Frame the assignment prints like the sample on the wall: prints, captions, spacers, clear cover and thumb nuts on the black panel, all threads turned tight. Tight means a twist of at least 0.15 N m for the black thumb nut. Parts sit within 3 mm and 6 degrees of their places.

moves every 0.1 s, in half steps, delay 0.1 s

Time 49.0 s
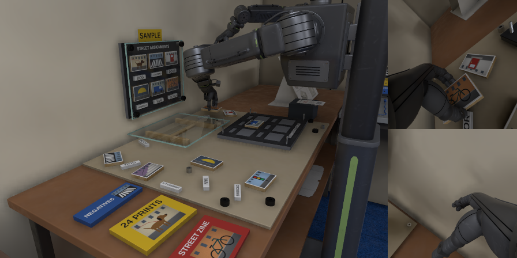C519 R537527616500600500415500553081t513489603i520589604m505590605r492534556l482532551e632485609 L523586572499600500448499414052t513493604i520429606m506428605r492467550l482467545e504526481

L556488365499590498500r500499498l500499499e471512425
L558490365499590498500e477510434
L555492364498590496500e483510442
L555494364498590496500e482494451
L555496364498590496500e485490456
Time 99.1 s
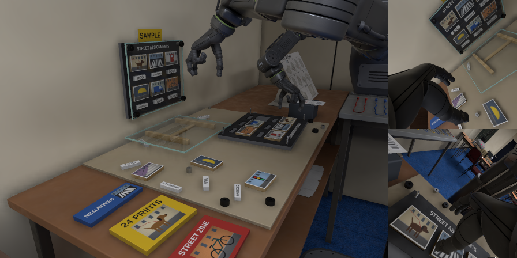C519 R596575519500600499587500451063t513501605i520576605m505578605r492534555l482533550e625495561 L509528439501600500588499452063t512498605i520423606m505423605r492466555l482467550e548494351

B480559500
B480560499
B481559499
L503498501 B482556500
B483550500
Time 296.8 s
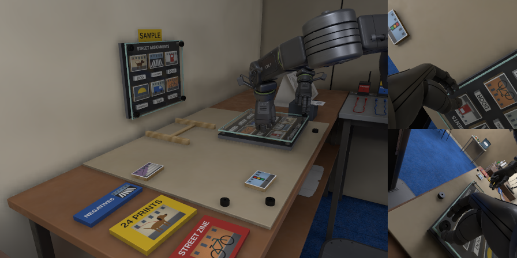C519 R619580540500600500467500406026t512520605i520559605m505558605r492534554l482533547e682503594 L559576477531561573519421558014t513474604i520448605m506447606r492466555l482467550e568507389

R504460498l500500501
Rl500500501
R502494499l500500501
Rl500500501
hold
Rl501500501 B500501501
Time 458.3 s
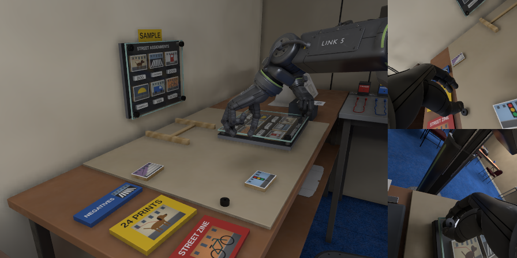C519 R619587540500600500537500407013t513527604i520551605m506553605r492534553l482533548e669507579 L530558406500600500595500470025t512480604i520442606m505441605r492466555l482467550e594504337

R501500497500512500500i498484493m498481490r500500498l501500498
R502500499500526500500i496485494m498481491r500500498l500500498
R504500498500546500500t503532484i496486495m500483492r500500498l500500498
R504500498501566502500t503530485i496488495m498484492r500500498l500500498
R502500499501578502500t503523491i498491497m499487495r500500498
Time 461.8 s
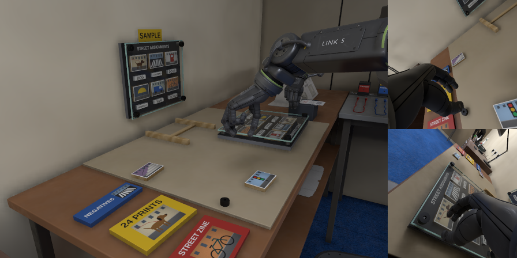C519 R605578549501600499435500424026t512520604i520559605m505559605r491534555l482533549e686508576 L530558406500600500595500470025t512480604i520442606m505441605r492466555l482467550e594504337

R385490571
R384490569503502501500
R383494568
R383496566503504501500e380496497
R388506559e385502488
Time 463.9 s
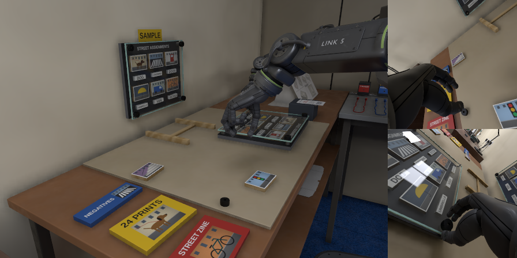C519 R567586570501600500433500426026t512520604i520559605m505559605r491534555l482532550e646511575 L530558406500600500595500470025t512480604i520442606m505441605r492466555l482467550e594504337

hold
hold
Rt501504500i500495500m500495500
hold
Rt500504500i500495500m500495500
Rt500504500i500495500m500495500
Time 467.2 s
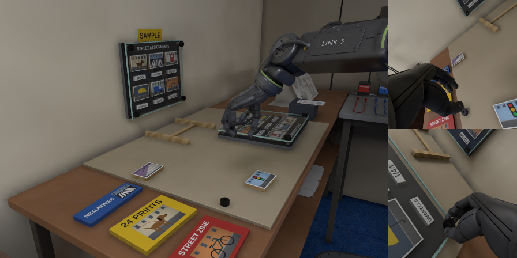C519 R567586569500600500403500523013t510527604i521550605m505554606r492536547l482535543e655508578 L530558406500600500595500470025t512480604i520442606m505441605r492466555l482467550e594504337

Rt500499500i500501500m500501500
Rt500499500i500502500m500502500
R503500501500502500500t501498500i500502500m500502500
Rt501495500i500506500m500505500r500499501l500500501
Rt502495500i499506500m500503499r500500503l500500502
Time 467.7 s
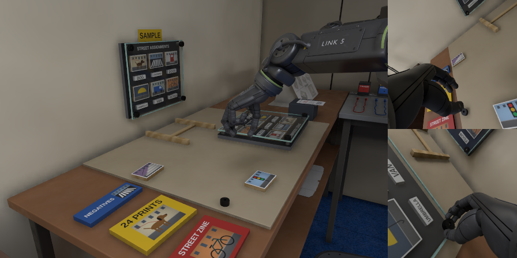C519 R567586569500600500403500524019t509524604i521554605m505556606r492536547l482535543e655508578 L530558406500600500595500470025t512480604i520442606m505441605r492466555l482467550e594504337

R502498499t502497500m500503499r500499503l500498504
Rt502499500i499501500r500497504l501497504
R502498499500496500500t502498500i499502500m500502500r500498505l501499504
R502496499500470500500t501497500i500503500m500502500r500500503l501500503
R503492501500444500500m500502500r500501503
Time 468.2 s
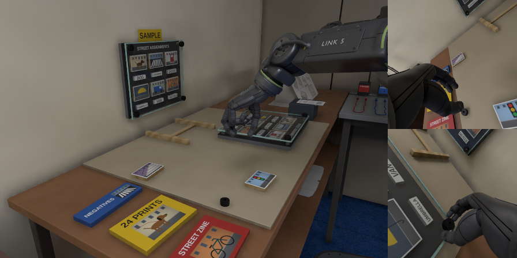C519 R567586569500600500403500523028t512519604i520560605m505560605r492533553l482533548e656508578 L530558406500600500595500470025t512480604i520442606m505441605r492466555l482467550e594504337

R502492504500428500500i500501500r500500502e502498499
R502492504501426502500t500502500i500497500m500498500
R501496502501422502500t501508499i499496499m500496499
R500496500501414502500t500502500i500498500m500498500
R499496498499398503500t501508499i500496499m500496499
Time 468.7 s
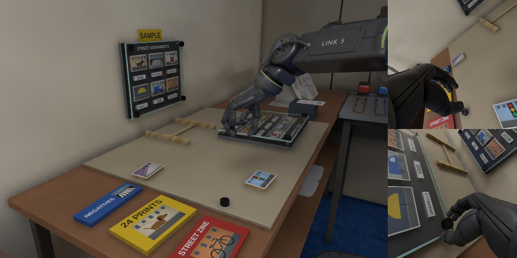C519 R568586570502600501403502475025t513521604i520559605m505559605r492534555l482533550e655509578 L530558406500600500595500470025t512480604i520442606m505441605r492466555l482467550e594504337

R498496496497390503500t500498500i501500500m500500501
R498496495495414504500
Rt500496501i500501501
Rm500501500
hold
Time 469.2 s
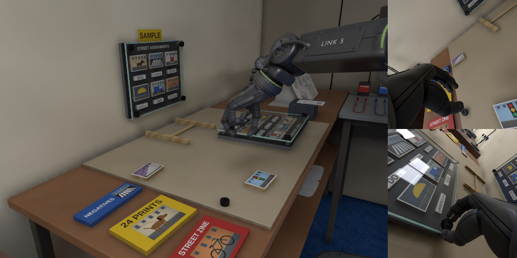C519 R567586570500600500432500427026t513520604i520559605m505558606r492534555l482533550e648515576 L530558406500600500595500470025t512480604i520442606m505441605r492466555l482467550e594504337

hold
R502498499
R502500499
R502504499502498499500
R504506498t500506500i500493500m500494500
hold
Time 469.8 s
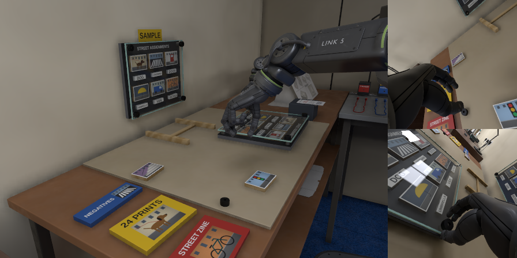C519 R567586570500600500433500426024t513521605i520557606m505558606r492534555l482533550e648515576 L530558406500600500595500470025t512480604i520442606m505441605r492466555l482467550e594504337

Rt500506500i500493500m500494500
Rt500505500m500499500
Rt501513496i499492497m500493497r500500499
Rt503526489i497486494m499487494r500500498l500500498
R503500501500506500500t504530485i497484493m499484492r500500497
R502498499500518500500t503527487i497485494m499486493
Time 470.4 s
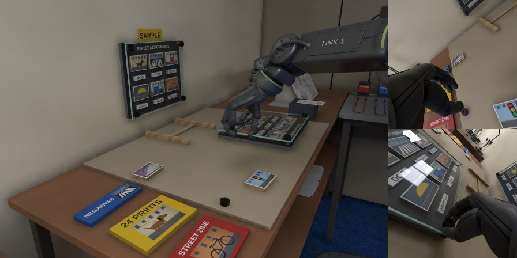C519 R567586570500600500433501426012t513527604i520551605m505553605r492534553l482533548e648515576 L530558406500600500595500470025t512480604i520442606m505441605r492466555l482467550e594504337

R502498499501534502500t503527487r500500498l501500498e519486507
R502498499501550502500m500486493r500500498
R500498500500562500500t505526488r500500498l500500498
R501498502500570500500
R501498502500572500500t508524490i497487495r500500498l500500498
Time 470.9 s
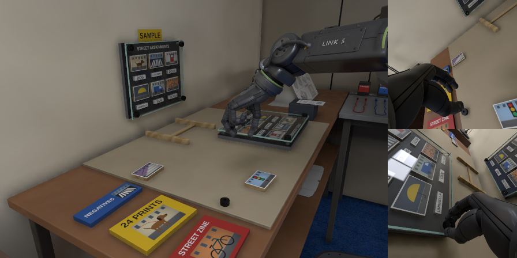C519 R567587569501600501412501452012t508527604i520550605m506554605r492533551l482533546e653511577 L530558406500600500595500470025t512480604i520442606m505441605r492466555l482467550e594504337

R501498502499570503500t509523490i497489495r500500498
R501498502499568503500t511522491i497489496m498485494l500501498
R501498502499568503500t514522492i498490496m498486494r500501498
R503498501500568500500t515521492i498489496
R503498501500570500500t516521492l500501499
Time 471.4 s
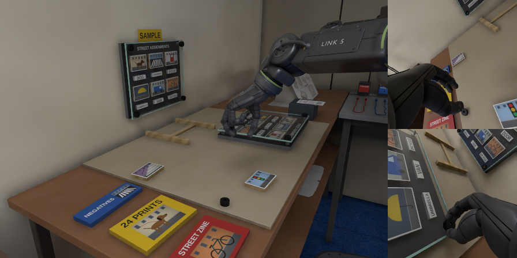C519 R567587569501600500400501497012t505527603i521549605m507555605r492534548l482534543e656507578 L529558406500600500595500470025t512480604i520442606m505441605r492466555l482467550e594504337

R501496502501560502500t517521492i497491496r499501499
R500498504501540502500
R501498506501522502500t510522491m497483493r499501500
Rt496516492i498492497m498487494r500501500
Rt494509496i499492497m499489495
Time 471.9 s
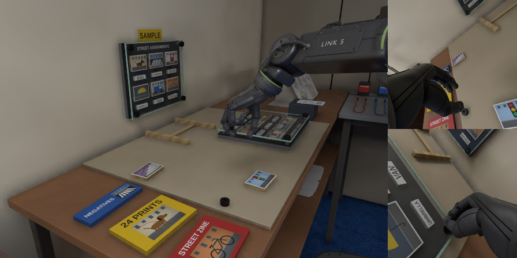C519 R566586569500600500403500524000t522542599i519545603m505549604r491535547l482535543e656509578 L529558406500600500595500470025t512480604i520442606m505441605r492466555l482467550e594504337

Rt494507497i499492497
Ri499491497
Rt494504499i499492498m500494498
Rt494500501i499493498m500496499
Rt494497502i499494499m500498500
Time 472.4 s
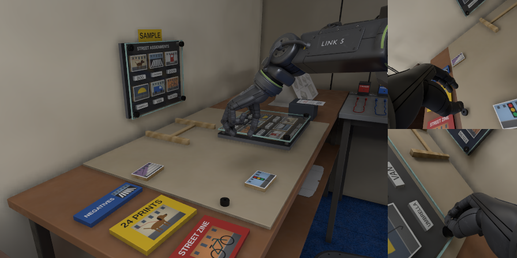C519 R567586569500600500403500525000t519541600i520547605m506546604r492536547l482535543e656509578 L530558406500600500595500470025t512480604i520442606m505441605r492466555l482467550e595504337

Rt494497502
Rt494496502
Rt495495502i499495498l500500501
Rt495494502i499500499m500502501r500500501
Rt495494502i500501499m500503501r500499502l501499502
Rt494490503i500503500m500505502r500498507l501498506
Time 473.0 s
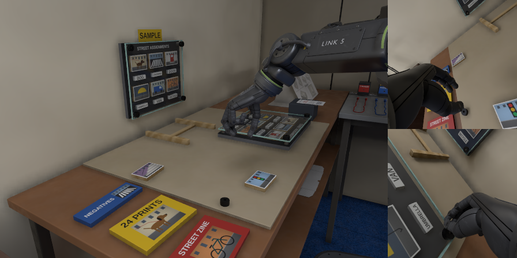C519 R567586569500600500403500525000t517538602i520548605m505547604r492535548l482535544e656508578 L530558406500600500595500470025t512480604i520442606m505441605r492466555l482467550e594504337

Rt494488503m500503501
Rt493487503
Rt493487503
Rt493487503r500500502l500500501
Rt493487503
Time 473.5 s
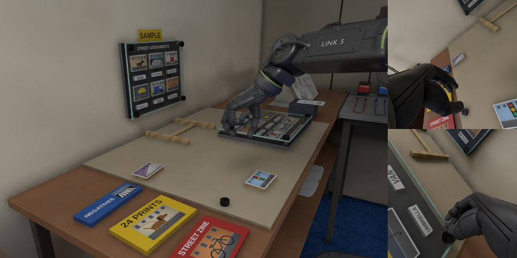C519 R567586569500600500403500525004t514533603i520550605m505549605r492534555l482533549e656508578 L530558406500600500595500470025t512480604i520442606m505441605r492466555l482467550e595504337

Rt493487503r500500501
Rt494487502
Rt494488501
hold
hold
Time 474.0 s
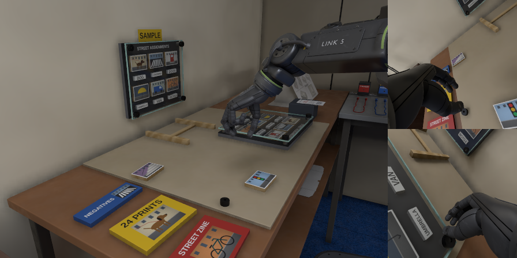C519 R567586569500600500403500525010t512527605i520550605m505549605r492534556l482533550e656508578 L530558406500600500595500470025t512480604i520442606m505441605r492466555l482467550e595504337

hold
Rt495493501
Rt496494501
hold
Rt497496500
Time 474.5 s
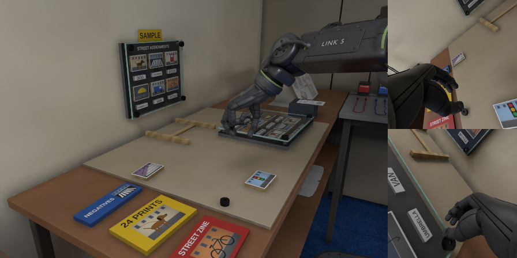C519 R567586569500600500403500525012t511525606i520550605m505549605r492534556l482533550e656508578 L530558406500600500595500470025t512480604i520442606m505441605r492466555l482467550e594504337

Rt498498500
Rt498499500
Rt499500500
R503496501t499498500i500502500m500502500 L505488502
R503488501t499498499 L512468508
R502484499t500499499m500502500 L524454514
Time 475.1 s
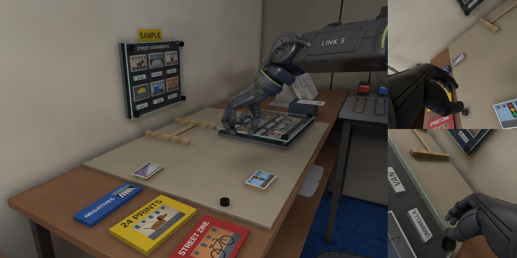C519 R567586569500600500403500525014t511524605i520551605m505551605r492534556l482533550e656508578 L530557407500600500595500470025t512480604i520442606m505441605r492466555l482467550e595504337

L536456521
Rt501501500 L538466522
Rt501503500 L529482516
R502494499t502503500
R502488499t501502500
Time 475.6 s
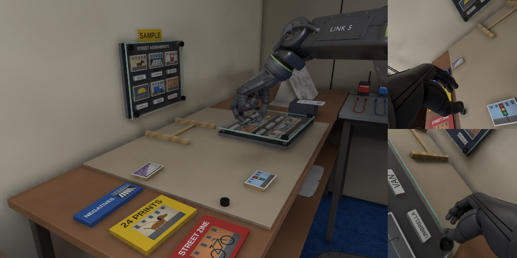C519 R567584569501600500403501525013t512526605i520552605m505552605r492534556l482533550e656508578 L536551410500600500595500470025t512480604i520442606m505441605r492466555l482467550e595503336

R502484499t501496500i500505500m500505500
R502486499t500494500i500507500m500507500
Rt500494500
hold
hold
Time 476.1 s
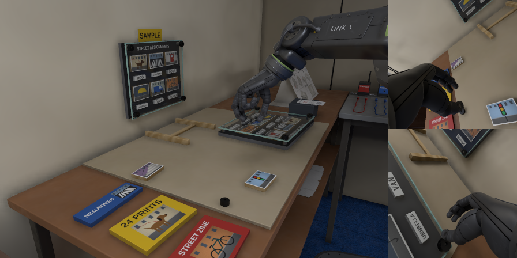C519 R567582569500600500403500524026t512520605i520558605m505559605r492534556l482533550e657507578 L536551410500600500595500470025t512480604i520442606m505441605r492466555l482467550e595503336

hold
R502490499
R502472499
R502460499
R502460499
R502468499
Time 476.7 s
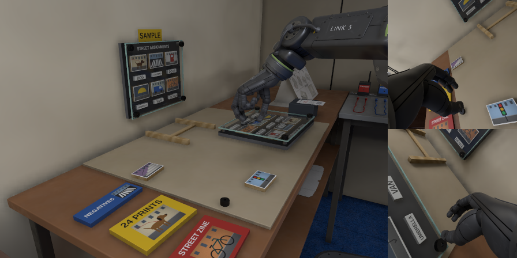C519 R567577569500600500403500525026t512520605i520559605m505559605r492534556l482533550e659506578 L536551410500600500595500470025t512480604i520442606m505441605r492466555l482467550e595503336

hold
hold
hold
hold
hold
B502505500
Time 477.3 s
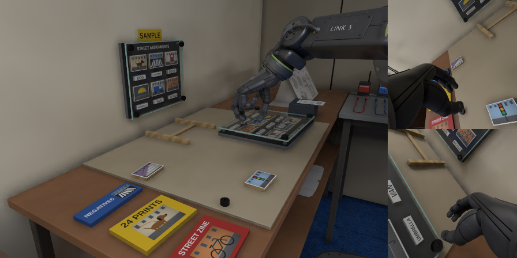C519 R567575569501600500403501524026t512520605i520559605m505559605r492534556l482533550e659506578 L536551410500600500595500470025t512480604i520442606m505441605r492466555l482467550e595503336

B506515500
B512527500
B516537501
B520546501
B523553501
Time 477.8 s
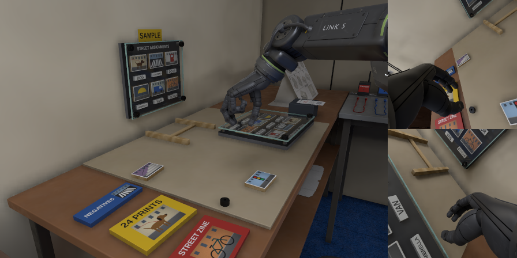C519 R556575556501600500403501524026t512520605i520559605m505559605r492534556l482533550e647505565 L525551397500600500595500470025t512480604i520442606m505441605r492466555l482467550e584503323

B525557501
B525559501
B525558500
B524555500
B521550501
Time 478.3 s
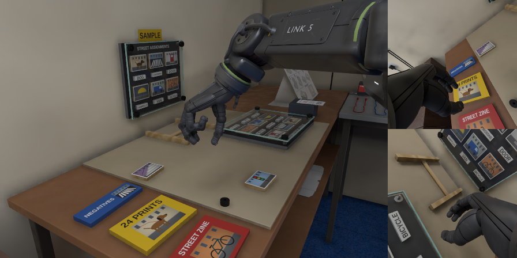C519 R533575530501600500403501524026t512520605i520559605m505559605r492534556l482533550e626506540 L503551371500600500595500470025t512480604i520442606m505441605r492466555l482467550e562503298

B518543501
B514533501
B510523500
B505511500
hold
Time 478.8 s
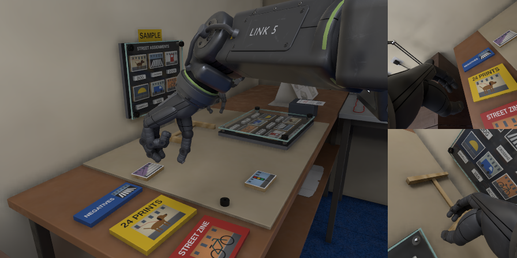C519 R522575517501600500403501524026t512520605i520559605m505559605r492534556l482533550e614506527 L491551357500600500595500470025t512480604i520442606m505441605r492466555l482467550e551503284

hold
hold
hold
hold
hold
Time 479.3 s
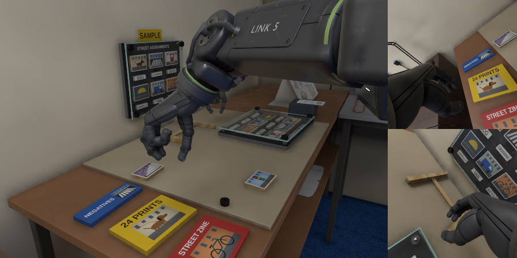C519 R522575517501600500403501524026t512520605i520559605m505559605r492534556l482533550e614506527 L492551358500600500596500470025t512480604i520442606m505441605r492466555l482467550e552503285

hold
hold
R502500460500498500500t500497500i500503500m500503500
R500500417500494500500
R498502378500492500500i500502500m500502500
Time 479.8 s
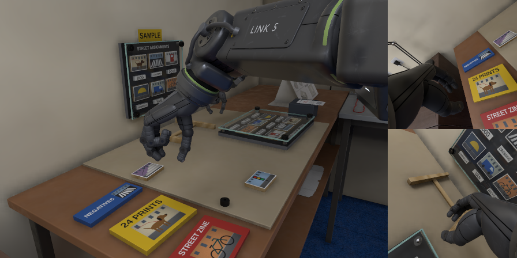C519 R522575513501600500403501523030t512518605i520561605m505561605r492534556l482533550e613506527 L492550358500600500596500470025t512480604i520442606m505441605r492466555l482467550e551503284

R497502361500492500500
R499502356500492500500e437506487
R500502353498490501500e426504481
R499504351498490501500
R499504351498490501500
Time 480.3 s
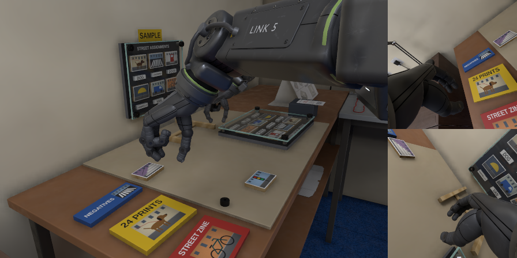C519 R521576484501600500401501517031t512517604i520561605m505561605r492534556l482533550e601507524 L492551358500600500596500470025t512480604i520442606m505441605r492466555l482467550e551503284

R499504351500490500500
R499506351500490500500e397514452
R499506351498490501500
R499506351498490501500
R500506353498490501500
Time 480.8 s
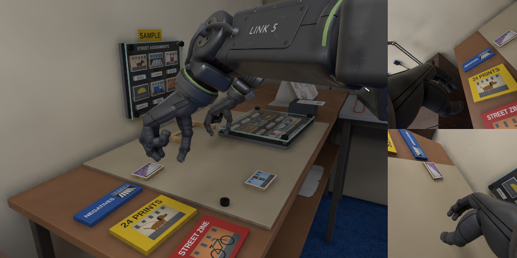C519 R520578454501600500401500510031t512517604i520561605m505561605r492534556l482533550e580511514 L492551358500600500596500470025t512480604i520442606m505441605r492466555l482467550e551503285

R500508353498490501500e398522410
R500510353498490501500e396500395
R500510353500490500500e393470379
R500512353500490500500e399460363
R498514354501490502500e414472363
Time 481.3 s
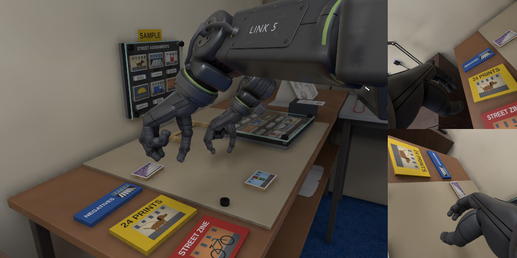C519 R520580424501600500400501503031t512517604i520561605m505561605r492534556l482533550e559510493 L492551358500600500596500470025t512480604i520442606m505441605r492466555l482467550e551503284

R499516356499490503500e433496366
R501522359498490501500
R501528375498492501500
R503534398498494501500
R501526434e492544442
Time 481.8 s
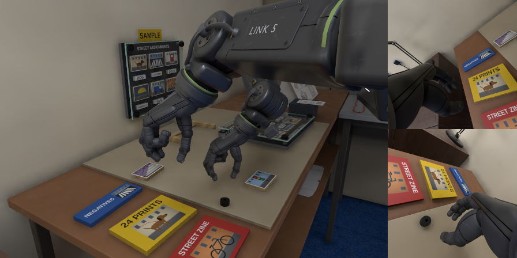C519 R519585396500600500400500497031t512517604i520561605m505561605r492534556l482533550e549513468 L492551358500600500596500470025t512480604i520442606m505441605r492466555l482467550e551503285

R502516466
hold
hold
hold
hold
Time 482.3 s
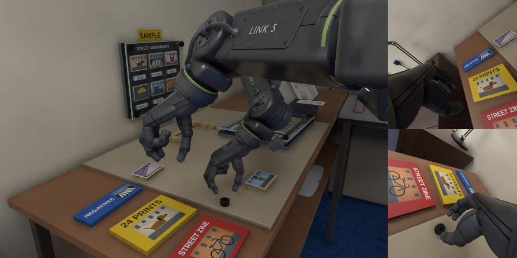C519 R519587392500600500400500497031t512517604i520561605m505561605r492534556l482533550e548517464 L492551358500600500595500470025t512480604i520442606m505441605r492466555l482467550e551503285

R502522504500498500500
R502542504e506536499
R502548504e508542499
R503538503
hold
R503510501
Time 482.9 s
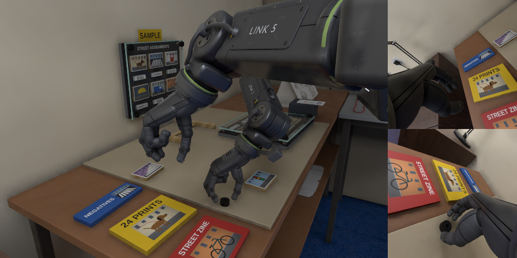C519 R519594392500600500400500496031t512517604i520561605m505561605r492534556l482533550e549523464 L492551358500600500596500470025t512480604i520442606m505441605r492466555l482467550e551503285

hold
Rt500504500i500497500m500497500
Rt500506500i500494500m500491500
R503498501m500495500
Rt500505500i500494500m500494500
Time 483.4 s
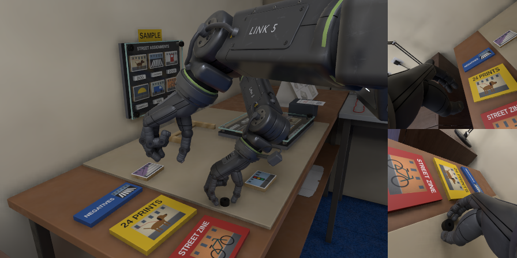C519 R519595392500600500400500496023t512521605i520557606m505556606r492534556l482533550e550523464 L492551358500600500596500470025t512480604i520442606m505441605r492466555l482467550e551503285

Rt500504500i500494500m500496500
Rt500504500
Rt501503499i500499499m500498499
Rt501508497i499498498m500497498r500500498l500500499
Rt501512496i499495498m499495497l500500498
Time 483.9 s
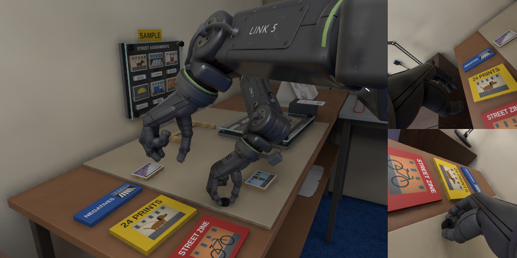C519 R519595392500600500400500496017t513523605i520553605m506553606r492534556l482533550e550523464 L492551358500600500596500470025t512480604i520442606m505441605r492466555l482467550e551503285

Rr500500497l501500498
R503496501l501500498
R503480501i499494498r500500498l501501498
R503464507500498500500r500500498
R505450535500488500500r500500498l500500498
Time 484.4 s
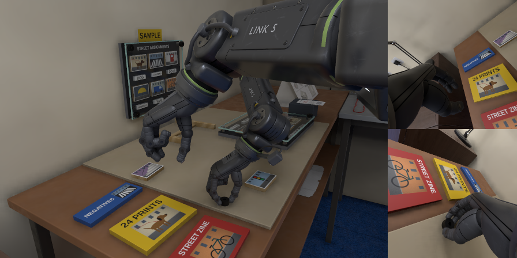C519 R519593392500600500400500496015t513525604i520553605m505552605r492534552l483534547e549522465 L492551358500600500596500470025t512480604i520442606m505441605r492466555l482467550e551503285

R507444569500478500500e512444586
R509446603500466500500r500500498l500500498e528436617
R513452626500458500500e548428641
R516460638500454500500e565428646
R516468644500450500500r500501498l500501499e584432642
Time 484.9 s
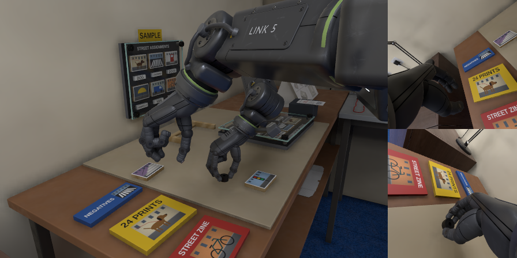C519 R520584409500600500403500477015t512525604i520553605m505552605r492534549l482534544e556510487 L492551358500600500595500470025t512480604i520442606m505441605r492466555l482467550e551503285

R516472644500450500500e592430627
R517474646500450500500
R517476646499450498500e597424590
R516480644499450498500e594426572
R512482630499454498500t500510497r499501499l500501499e576428547
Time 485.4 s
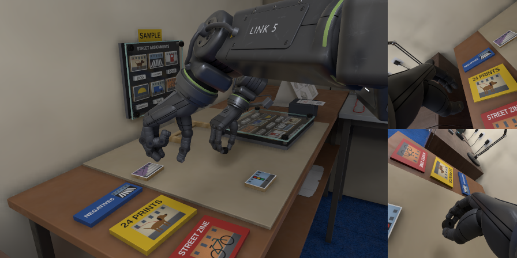C519 R523579438500600500417501444015t512525604i520553605m505552605r492534548l482535543e575495510 L492551358500600500596500470025t512480604i520442606m505441605r492466555l482467550e552503284

R510484616500460500500e555434526
R505484609501466502500e558470531
R503486615501464502500e581538554
R507486628499458503500e605584567
R516488639498450501500e597588555
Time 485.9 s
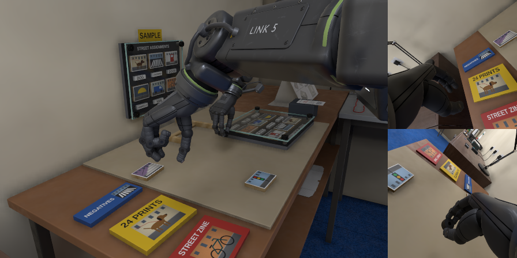C519 R524576462501600501435501424014t511526604i520553605m505552604r491535547l482536543e591494519 L492551358500600500596500470025t512480604i520442606m505441605r492466555l482467550e552503284

R521488649498448501500e573568535
R520490647498446501500e546546519
R516494644498448501500e521530508
R514500634498452501500e498520501
R513504621500456500500
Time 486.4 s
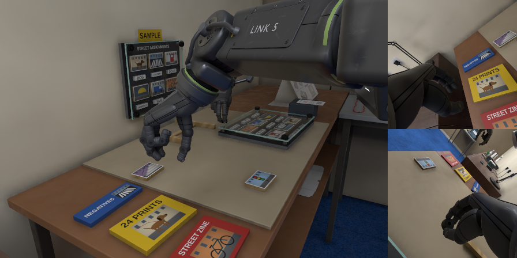C519 R528574491500600500465500406014t511526604i520553605m505552604r491535547l482536543e601504524 L492551358500600500596500470025t512480604i520442606m505441605r492466555l482467550e552503284

R511512598502464499500
R508518576502472499500
R505516546502482499500
hold
Rt503510497i499493498m501497499r500501500
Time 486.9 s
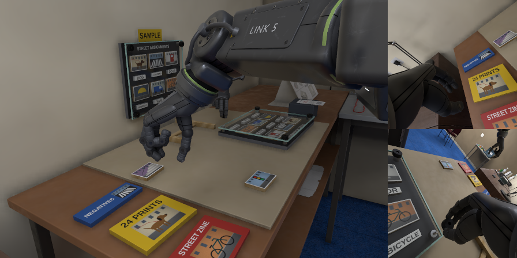C519 R529577509500600499486499401014t511526604i520553605m505552604r491535547l482536543e598507523 L492551358500600500596500470025t512480604i520442606m505441605r492466555l482467550e552503284

hold
hold
R503518501
R503534503
R503538503
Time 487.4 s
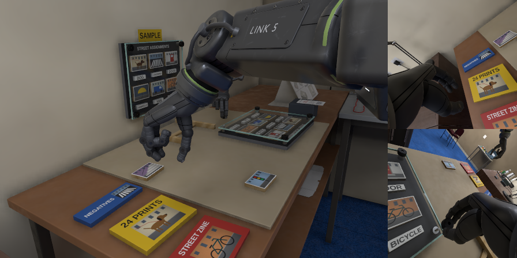C519 R529578509500600500487500401014t512526604i520553605m506552605r491536547l482536543e597508523 L492551358500600500596500470025t512480604i520442606m505441605r492466555l482467550e552503284

R503532501
R502524499
R501518497
R502514499
R502512499
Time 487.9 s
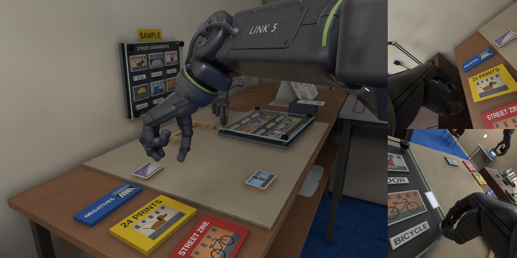C519 R529584509500600500487500401014t512526604i520553605m506551604r491536547l482536543e596511522 L492551358500600500596500470025t512480604i520442606m505441605r492466555l482467550e552503284

hold
hold
R503504501
hold
hold
